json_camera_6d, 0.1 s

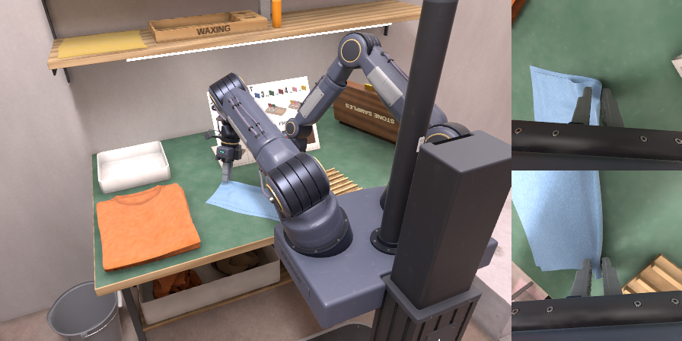R 117 76 1289, -10 96 25, 38 -20 90, 14. L -106 27 1374, -11 96 27, 39 -20 90, 14. Base. Camera 1614, -4 -84 -55
{"right": {"position": [0.117, 0.076, 1.289], "rotation": [-0.918, -0.189, 0.349, 0.384, -0.197, 0.902], "gripper": 0.014}, "left": {"position": [-0.106, 0.027, 1.374], "rotation": [-0.915, -0.202, 0.349, 0.388, -0.205, 0.899], "gripper": 0.014}, "base": [0.000, 0.000, 0.000]}

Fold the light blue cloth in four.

{"right": {"position": [0.120, 0.055, 1.288], "rotation": [-0.928, -0.187, 0.322, 0.359, -0.224, 0.906], "gripper": 0.014}, "left": {"position": [-0.103, 0.008, 1.366], "rotation": [-0.925, -0.186, 0.331, 0.369, -0.235, 0.899], "gripper": 0.014}, "base": [0.000, 0.000, 0.000]}
